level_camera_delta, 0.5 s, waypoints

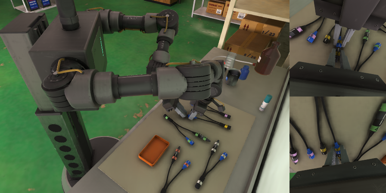R 232 703 632, -24 97 9, -34 0 -94, 16. L 193 702 646, 66 71 -24, -34 0 -94, 15. Base. Camera 721, 0 67 74, 100 0 0

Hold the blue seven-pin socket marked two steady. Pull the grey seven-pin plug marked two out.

R506500497499501496484 L479500506501500502485 B500500500
